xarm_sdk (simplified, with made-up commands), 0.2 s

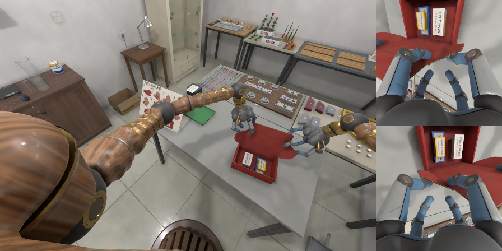R 754 -366 207, 2 42 -91, 80 54 27, 55, tips 0 -37 179, 40 0 180, 0 38 179, -37 0 178. L 780 -103 208, -6 -42 -91, -68 68 -27, 55, tips 0 37 179, 41 2 180, 0 -38 179, -38 0 179. Base. Camera 112 25 931, 60 24 -77, 36 -93 0
right.set_servo_cartesian([754.4, -365.6, 207.4, 163.6, -18.8, 129.2])
right.set_gripper_position(238)
right.move_thumb(0.0, -36.7, 178.5)
right.move_index(40.1, -0.2, 179.6)
right.move_middle(0.3, 37.7, 178.5)
right.move_ring(-37.4, 0.1, 178.5)
left.set_servo_cartesian([779.8, -103.1, 208.0, -163.5, -18.9, -140.2])
left.set_gripper_position(239)
left.move_thumb(0.0, 37.0, 178.7)
left.move_index(41.5, 1.8, 179.7)
left.move_middle(0.1, -37.5, 179.2)
left.move_ring(-38.0, -0.1, 179.0)
base.move(0.0, 0.0, 0.0)

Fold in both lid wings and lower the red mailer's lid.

right.set_servo_cartesian([750.1, -366.4, 206.1, 166.3, -21.2, 121.5])
right.set_gripper_position(246)
right.move_thumb(0.0, -37.9, 179.1)
right.move_index(34.5, 0.8, 177.6)
right.move_middle(0.3, 38.0, 178.6)
right.move_ring(-37.7, 0.1, 178.6)
left.set_servo_cartesian([775.7, -101.6, 206.7, -166.2, -20.9, -132.3])
left.set_gripper_position(243)
left.move_thumb(0.0, 38.2, 179.0)
left.move_index(32.5, -0.8, 176.7)
left.move_middle(0.1, -36.7, 178.8)
left.move_ring(-37.9, -0.1, 179.0)
